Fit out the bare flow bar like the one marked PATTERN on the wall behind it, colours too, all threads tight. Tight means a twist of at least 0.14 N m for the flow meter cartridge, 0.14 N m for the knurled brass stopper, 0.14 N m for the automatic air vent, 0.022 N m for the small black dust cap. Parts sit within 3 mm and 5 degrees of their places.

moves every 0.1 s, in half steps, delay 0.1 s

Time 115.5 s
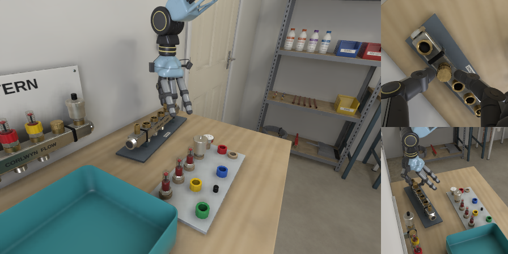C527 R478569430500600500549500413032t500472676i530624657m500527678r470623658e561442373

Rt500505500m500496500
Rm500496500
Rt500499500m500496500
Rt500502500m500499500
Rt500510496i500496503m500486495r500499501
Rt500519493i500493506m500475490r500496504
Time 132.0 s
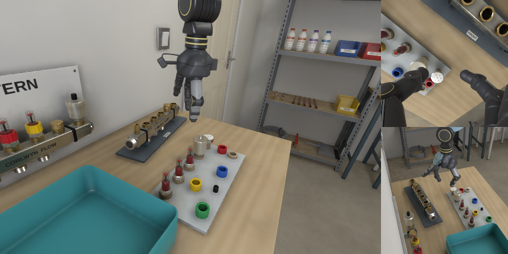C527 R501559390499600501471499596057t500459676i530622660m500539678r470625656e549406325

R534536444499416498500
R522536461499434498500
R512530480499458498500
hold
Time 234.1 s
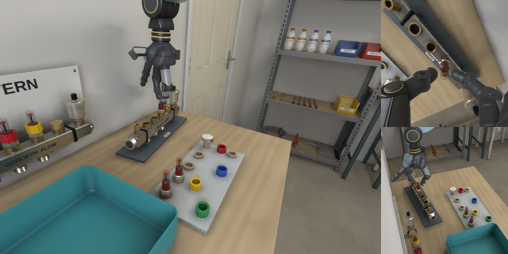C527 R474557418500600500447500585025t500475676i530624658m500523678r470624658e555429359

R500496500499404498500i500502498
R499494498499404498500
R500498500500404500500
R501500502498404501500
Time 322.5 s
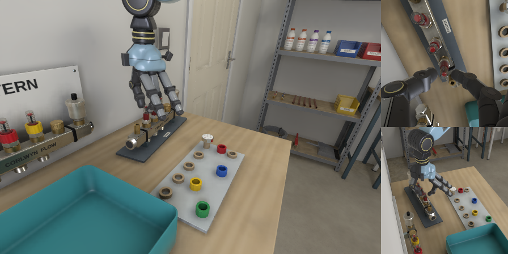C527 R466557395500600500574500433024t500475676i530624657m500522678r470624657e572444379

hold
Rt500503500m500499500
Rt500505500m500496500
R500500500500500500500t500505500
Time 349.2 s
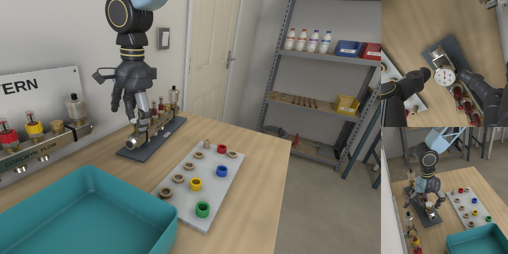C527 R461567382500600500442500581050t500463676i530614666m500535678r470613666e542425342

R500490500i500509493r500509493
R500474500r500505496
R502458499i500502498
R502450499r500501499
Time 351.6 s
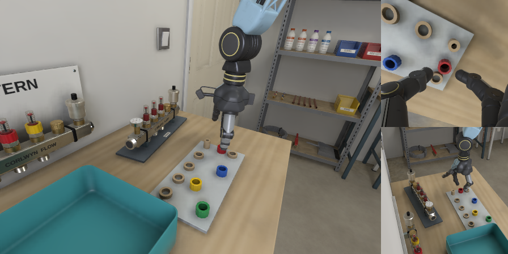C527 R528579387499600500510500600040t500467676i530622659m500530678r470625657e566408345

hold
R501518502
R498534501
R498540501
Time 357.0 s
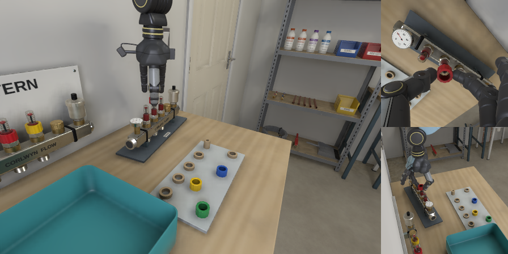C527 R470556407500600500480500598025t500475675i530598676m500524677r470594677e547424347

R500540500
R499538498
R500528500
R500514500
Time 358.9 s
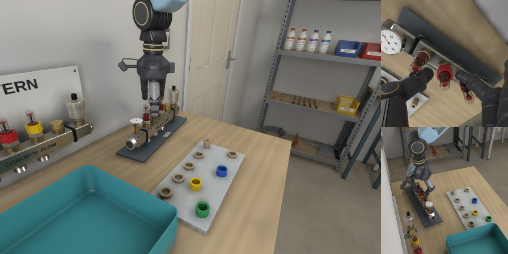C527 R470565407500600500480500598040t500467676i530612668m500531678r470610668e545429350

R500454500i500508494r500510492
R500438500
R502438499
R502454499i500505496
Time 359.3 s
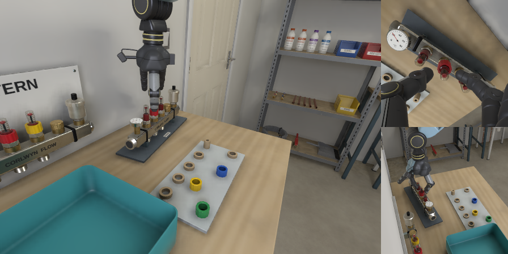C527 R470557407500600500480500598040t500467676i530620661m500531678r470623658e547424348

R510472481499510498500r500501499
R525482451499528498500
R539488421500544500500
R546500408500550500500
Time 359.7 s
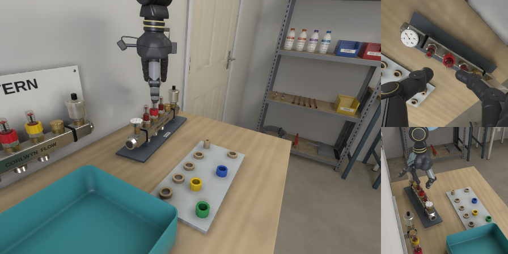C527 R472550402500600500489500599040t500467676i530624657m500531678r470624658e549418343

R546512405500550500500
R546518408500550500500
R546518405500550500500
R546520405499550498500e509466446
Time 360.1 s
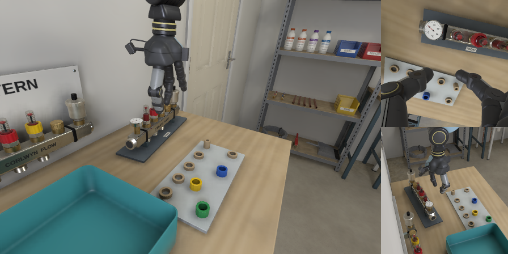C527 R481552383499600500525500597040t500467676i530625657m500531678r470623658e552407329

R545522406499550498500
R546524408499550498500
R545524406500550500500
R546526408500550500500
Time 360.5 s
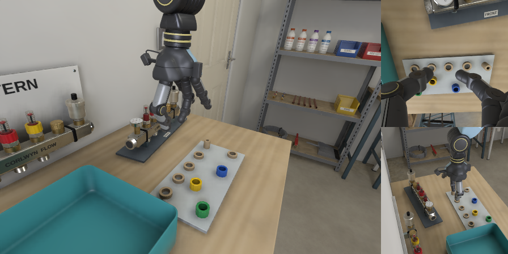C527 R491556363500600500558500581040t500467676i530625657m500531678r470623658e553400317

R544528409500550500500
R544532409497550500500
R544534409499550498500
R544536412499550498500
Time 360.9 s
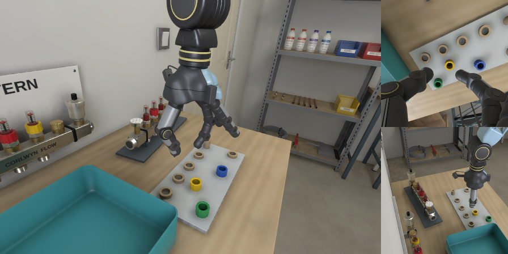C527 R500562344499600500584500555040t500467676i530625657m500531678r470623658e552397305

R539542419500546500500
R533550434500542500500
R523552455500530500500
R509548480499514498500
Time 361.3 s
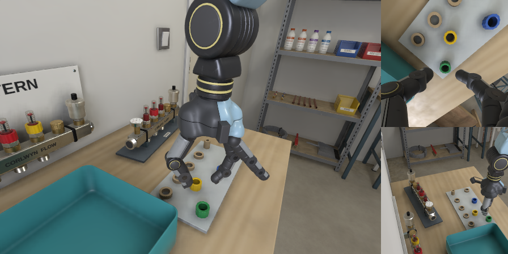C527 R508571327500600500597500523040t500467676i530625657m500531678r470623658e548397297

R502534496
R498516501
hold
R500498500
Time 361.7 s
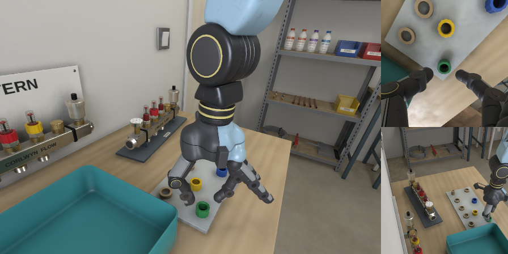C527 R509579324500600500599500517040t500467676i530625657m500531678r470623658e543402298

hold
hold
R500518500
R500536500
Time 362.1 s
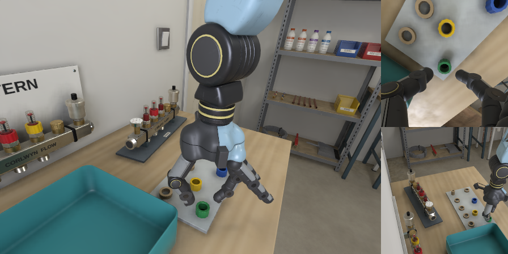C527 R509578324500600500599500517040t500467676i530625657m500531678r470623658e543402298

R500540503500502500500
R500530500
R502514499
hold
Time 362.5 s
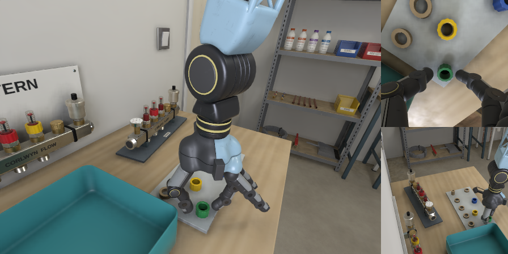C527 R509585325500600500599500516040t500467676i530625657m500531678r470623658e538406301

hold
Rt500503500m500497500
Rt500505500m500495500
hold
Rt500505500m500495500
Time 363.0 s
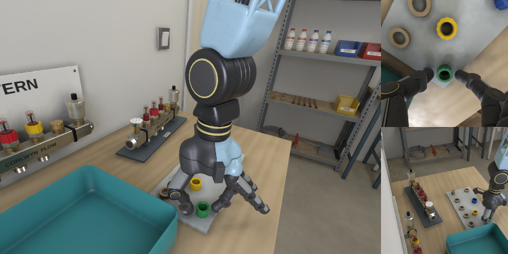C527 R509586324500600500599500516036t500469676i530625657m500529678r470623658e538407302

Rt500505500m500495500
Rt500505500
Rt500501500m500499500
Rt500504499i500498502m500493498r500500499
Rt500508497i500494505m500486495r500496503
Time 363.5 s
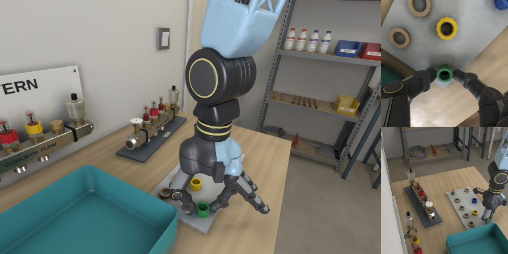C527 R509586324500600500599500516027t500474676i530625657m500525678r470623658e538407302

Rt500511496i500493506m500482493r500492506
Ri500492506r500493506
Rt500512496i500492506m500483494r500495504
Ri500492506r500497502
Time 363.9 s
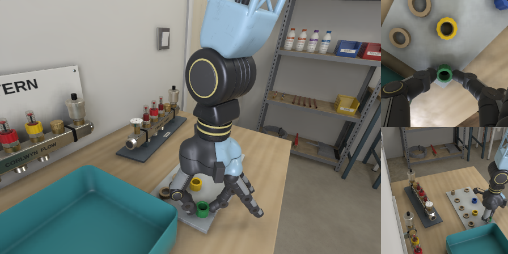C527 R509586324500600500599500516024t500475676i530617664m500523677r470612668e538407302

Ri500492505
Ri500492505r500498502
R501494502i500492505r500497502
R501484502i500492505r500498501
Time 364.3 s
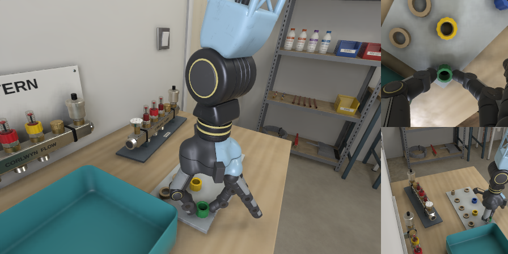C527 R509586324500600500599500516024t500475675i530607670m500523677r470609669e538407302

R496470508i500492504r500499501
R487460521
R473454540e524480501
R463452559500498500500i500496502e520484509
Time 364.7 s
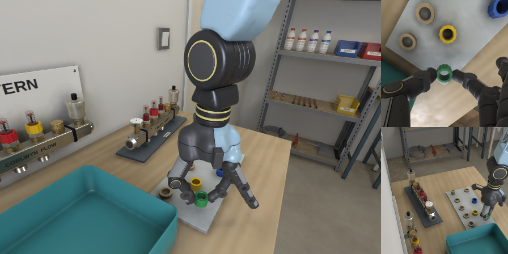C527 R508579327500600500599500516024t500475675i530598675m500523677r470605672e541403300

R456450572
R453452575
R451454576
R451456576
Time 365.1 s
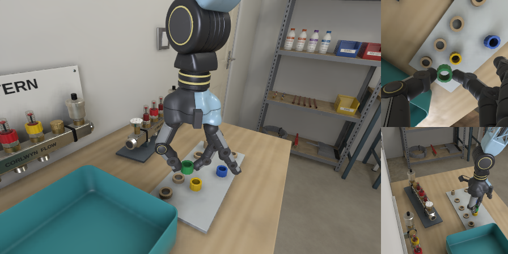C527 R498569342500600500599500517024t500475675i530595676m500523677r470606672e544401302

R453458578
R453460578
R451462579
R451462579
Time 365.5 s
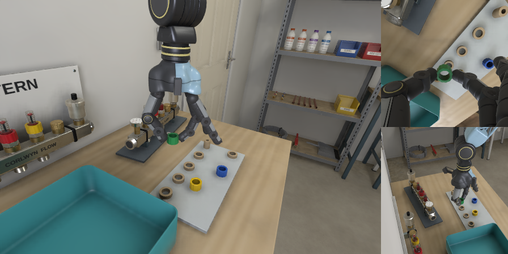C527 R488560358500600500599500517024t500475675i530595677m500523677r470606672e544403306

R450462580
R450464580e489524537
R450468580
R450470580500498500500
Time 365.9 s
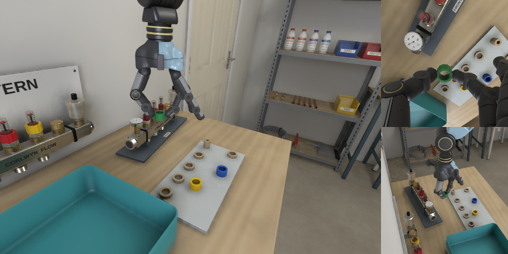C527 R478552375500600500599500517024t500475675i530595677m500523677r470606672e541407312

R451476576
R456482570
R466494559
R475504542
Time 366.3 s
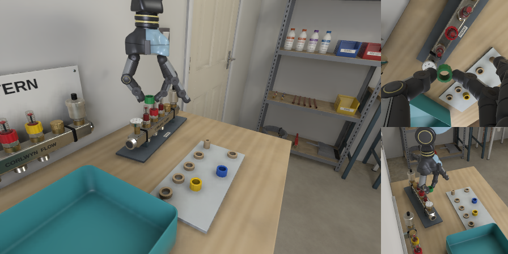C527 R468548391501600499598499518024t500475675i530595677m500523677r470606672e537415320

R483510524
R492506509
R498502501501500502500
hold
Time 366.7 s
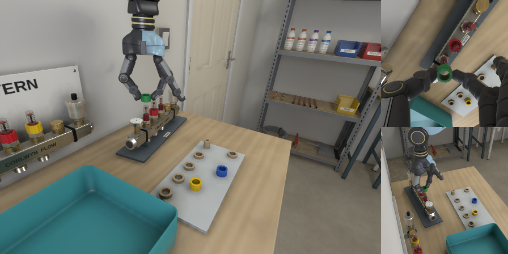C527 R465549395500600499598500518024t500475675i530595677m500523677r470606672e534420324

R502500499
R502506499
R500514500
R499526498
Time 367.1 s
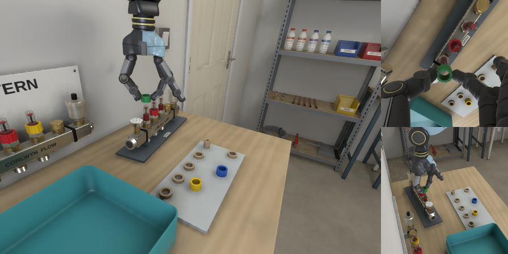C527 R465550395500600500598500518024t500475675i530595677m500523677r470606672e534420324

R500534500
R500538500
R500540500
R500540500
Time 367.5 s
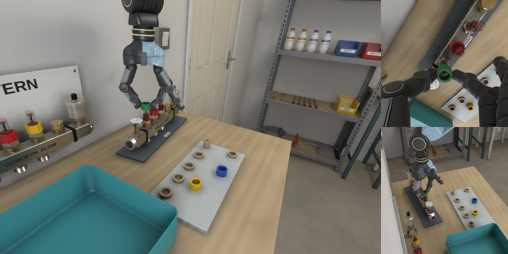C527 R465557395500600500598500518024t500475675i530595677m500523677r470606672e532423325

R500540500
R502532499
R500522500
R501510502
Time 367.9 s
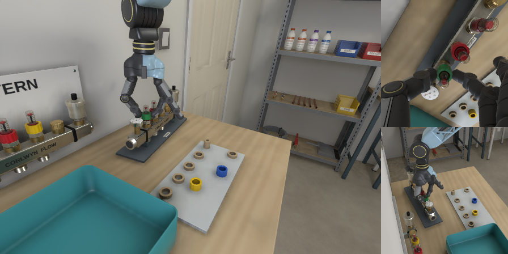C527 R465565395500600500598500518024t500475675i530595677m500523677r470606672e530427327

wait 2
R500500500
hold
Rt500506498m500491497r500501499
Rt500499500m500499500r500501500
Rm500501500
Rt500499500
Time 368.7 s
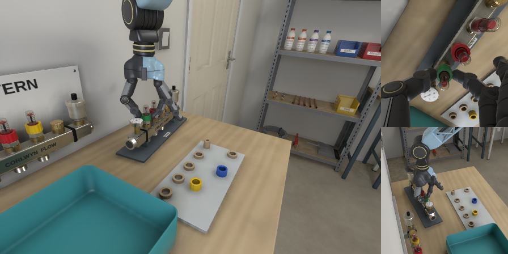C527 R465565395500600500598500518026t500474676i530595677m500523678r470604673e529427327

Rm500501500
Rt500499500m500501500
Rt500495500i500502499m500505500r500501500
Rt500493500i500516491m500506500r500509494
Ri500519489m500505500r500513490
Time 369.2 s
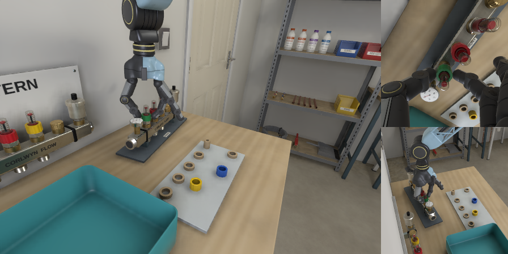C527 R465565395500600500598500518030t500472676i530595677m500526678r470607671e529427327

Rt500497500i500519488r500514489
R500490500i500516489
R500470500i500512491r500509492
R510456490500488500500r500505496
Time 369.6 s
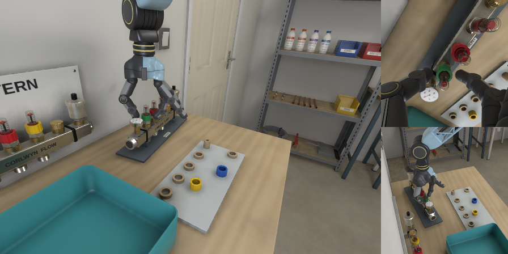C527 R465565395500600500598500518041t500467676i530616664m500530678r470618663e529427327

R526452468500466500500i500503497r500505496
R545464447500446500500r500505496
R555484431500438500500
R563506425500436500500i500504496r500502498
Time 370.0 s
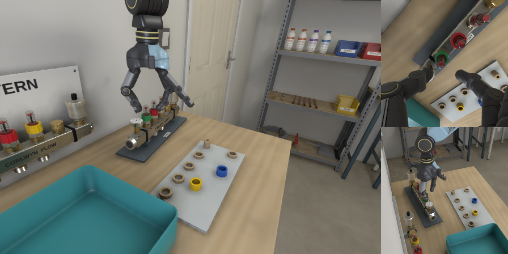C527 R470556389500600500592500539041t500467676i530622659m500531678r470623659e536417324

R561518423499438498500e546454493
R563522425499438498500r500502498e543462498
R561526426499436498500e537468498
R561532426499436498500r500503497e533474499
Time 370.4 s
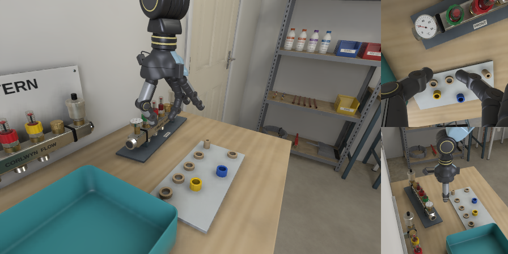C527 R483559373499600500565500576041t500467676i530622660m500531678r470622659e546407321

R558534426499438498500e528480500
R560538428499438498500e524484504
R558540429499438498500e518490506
R552544434499440498500e510496510
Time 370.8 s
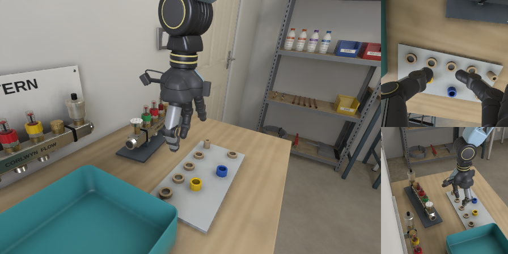C527 R495566358500600500524500597041t500467676i530622659m500531678r470622659e552402321

R544544443500446500500
R534542456500456500500
R523538471499466498500
R513528484499478498500
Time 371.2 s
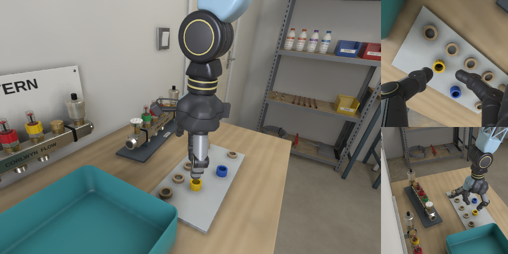C527 R505575346499600501485499599041t500467676i530622659m500531678r470622659e553403323

hold
hold
hold
hold
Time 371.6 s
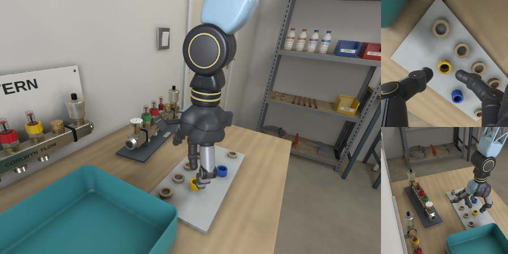C527 R506578344500600500475500597041t500467676i530622659m500531678r470622659e551404324

R500520500
R501536502
R501540502
R498528501
